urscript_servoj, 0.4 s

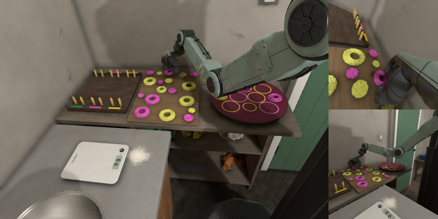R joints 58 39 64 11 -67 -18, 519 -597 34, 0 0 -100, 75 -66 0, 27, tips 22 24 129, 22 88 131, 8 53 81, -14 50 72. Torso joints 663. Base. Camera 251 389 642, 24 -72 -66, -97 -25 -8
servoj([1.0087, 0.6785, 1.1163, 0.1852, -1.1712, -0.3077])
rq_move(195)
set_thumb([0.022, 0.024, 0.129])
set_index([0.022, 0.088, 0.131])
set_middle([0.008, 0.053, 0.081])
set_ring([-0.014, 0.050, 0.072])
set_torso([0.663])
set_base([0.000, 0.000, 0.0000])

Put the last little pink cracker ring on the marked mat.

servoj([1.1006, 0.5654, 1.4105, 0.2289, -1.3687, -0.3582])
rq_move(228)
set_thumb([0.023, 0.031, 0.127])
set_index([0.023, 0.082, 0.129])
set_middle([0.008, 0.053, 0.078])
set_ring([-0.014, 0.051, 0.069])
